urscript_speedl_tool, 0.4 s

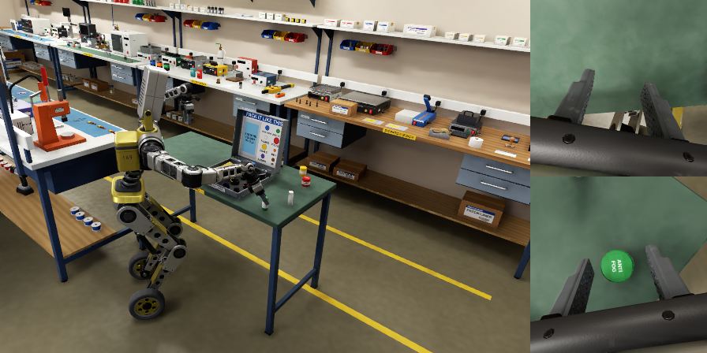R 51 958 1680, 49 87 10, 20 0 -98, 57. L -448 768 2288, 0 100 0, 55 0 -84, 51. Base. Camera 1019, 2 44 90, 100 -5 0

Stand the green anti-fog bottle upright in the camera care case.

speedl(in_tool([-0.001, 0.001, 0.011, -0.01, 0.01, 0.00]), a=5) # right
rq_move(124) # right
speedl(in_tool([0.000, 0.000, 0.000, 0.00, 0.00, 0.00]), a=5) # left
rq_move(138) # left
set_base([0.000, 0.000, 0.000])
